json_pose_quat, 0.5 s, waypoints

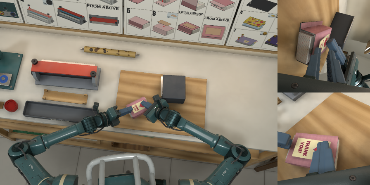R 503 -49 59, 50 59 -63, 77 -64 0, 0. L 466 19 67, 46 -80 -38, 19 -32 93, 13. Base. Camera 46 -39 1496, 34 1 -94, 4 -100 0
{"right": {"position": [0.503, -0.049, 0.059], "rotation": [0.179, -0.818, -0.382, -0.390], "gripper": 0.000}, "left": {"position": [0.466, 0.019, 0.067], "rotation": [0.540, 0.801, 0.216, 0.141], "gripper": 0.013}, "base": [0.000, 0.000, 0.000]}

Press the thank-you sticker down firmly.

{"right": {"position": [0.503, -0.050, 0.056], "rotation": [0.178, -0.821, -0.382, -0.386]}, "left": {"position": [0.482, -0.010, 0.066], "rotation": [0.540, 0.800, 0.220, 0.143], "gripper": 0.000}}
